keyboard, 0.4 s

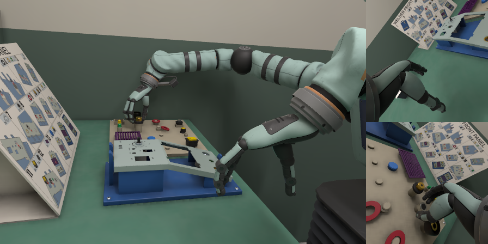R -134 262 862, -1 100 0, -72 0 -69, 30, tips 13 19 105, 20 61 105, 5 61 105. L 114 190 333, 0 100 0, 100 0 -2, 81, tips 13 10 103, 17 -88 105, 3 -88 105. Base. Camera 294, 2 29 96, 100 -7 0

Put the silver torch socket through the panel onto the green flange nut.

R> x8 thumb 0 5 0 index 0 -5 0 middle 0 -5 0
